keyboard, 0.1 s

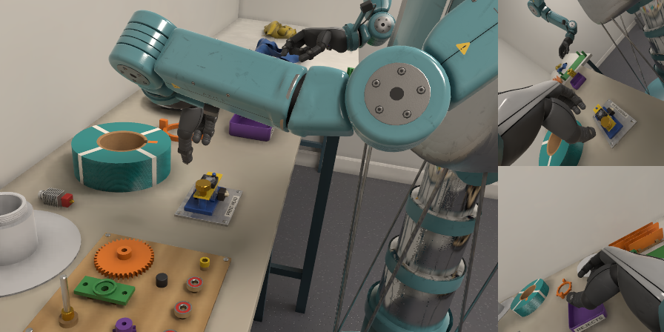R 131 263 1077, -63 39 -67, -72 2 69, 22, tips 15 21 124, 15 73 125, 6 44 74. L -56 316 655, 0 99 17, -32 16 -93, 40, tips 15 -20 125, 21 -74 125, 4 -74 125. Base. Camera 450, 4 46 88, 100 -9 0

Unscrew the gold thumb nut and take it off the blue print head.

L> a2 f9 w6 k3 e5
